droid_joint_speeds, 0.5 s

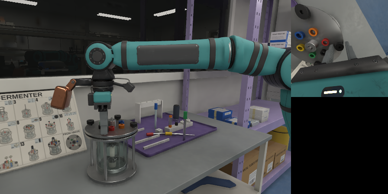R joints -48 17 75 1 89 -12, 570 567 994, -3 0 -100, -86 50 3, 34. Base. Camera 18 842 1212, 77 -61 -19, -62 -78 2

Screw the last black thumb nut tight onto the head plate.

[0.00, 0.00, -0.01, 0.00, 0.00, -2.01, 0.69, 0.000, 0.000, 0.000]
